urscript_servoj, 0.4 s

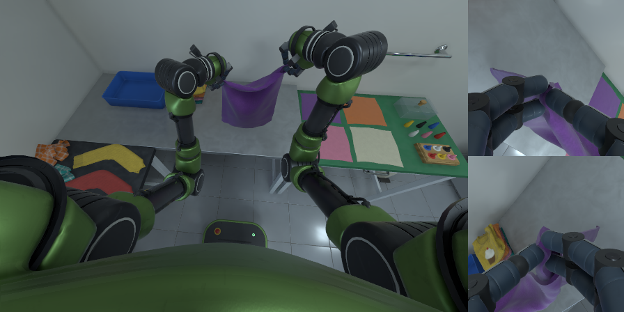R joints -5 38 135 28 -98 149, 603 -121 472, 67 8 -74, -46 -74 -49, 0, tips 0 -10 145, 12 4 146, -12 6 146. L joints -8 26 135 26 -87 144, 606 96 403, 67 -10 -74, 44 -74 50, 0, tips 0 8 143, 12 -7 145, -12 -7 144. Torso joints 598. Base. Head 5 62. Camera 98 5 784, 46 4 -88, 9 -100 0
servoj([-0.0889, 0.6658, 2.3573, 0.4835, -1.7179, 2.5967]) # right
rq_move(255) # right
set_thumb([0.000, -0.010, 0.145]) # right
set_index([0.012, 0.004, 0.146]) # right
set_middle([-0.012, 0.006, 0.146]) # right
servoj([-0.1462, 0.4605, 2.3575, 0.4474, -1.5244, 2.5109]) # left
rq_move(255) # left
set_thumb([0.000, 0.008, 0.143]) # left
set_index([0.012, -0.007, 0.145]) # left
set_middle([-0.012, -0.007, 0.144]) # left
set_torso([0.598])
set_base([0.000, 0.000, 0.0000])
set_head([0.0888, 1.0828])

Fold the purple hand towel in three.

servoj([-0.0883, 0.6540, 2.3630, 0.4850, -1.7299, 2.6030]) # right
set_thumb([0.000, 0.007, 0.137]) # right
set_index([0.012, -0.008, 0.140]) # right
set_middle([-0.012, -0.007, 0.141]) # right
servoj([-0.1386, 0.4519, 2.3619, 0.4558, -1.5372, 2.5189]) # left
set_thumb([0.000, 0.000, 0.139]) # left
set_index([0.012, -0.001, 0.142]) # left
set_middle([-0.012, -0.001, 0.142]) # left
set_base([0.000, 0.000, -0.0002])
